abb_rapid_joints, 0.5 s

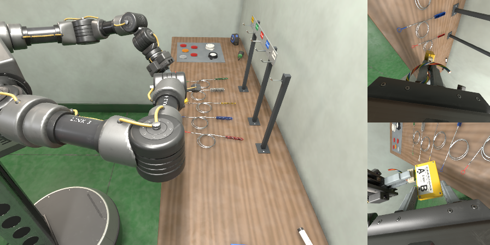R joints 100 64 -102 119 -38 -3 -23, 554 -254 973, 48 55 -68, -3 -76 -64, 59. L joints 81 -5 -64 61 -64 -4 -12, 604 -191 983, 10 -73 -68, 32 -62 72, 9. Torso joints 676. Camera 94 -852 1534, 48 56 -67, 77 -64 2
T_ROB_R: MoveAbsJ [99.6,63.8,-101.7,119.3,-38.4,-2.9,-22.7], vmax, fine, tool0;
T_ROB_R: g_MoveTo 59.0;
T_ROB_L: MoveAbsJ [80.7,-4.9,-64.1,60.8,-63.6,-3.7,-12.1], vmax, fine, tool0;
T_ROB_L: g_MoveTo 9.2;
Set_torso [675.7];

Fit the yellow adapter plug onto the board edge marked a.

T_ROB_R: MoveAbsJ [98.6,64.3,-101.1,119.4,-35.7,-1.6,-24.7], vmax, fine, tool0;
T_ROB_R: g_MoveTo 49.0;
T_ROB_L: MoveAbsJ [80.2,-6.1,-64.8,59.4,-62.6,-3.7,-12.9], vmax, fine, tool0;
T_ROB_L: g_MoveTo 0.0;
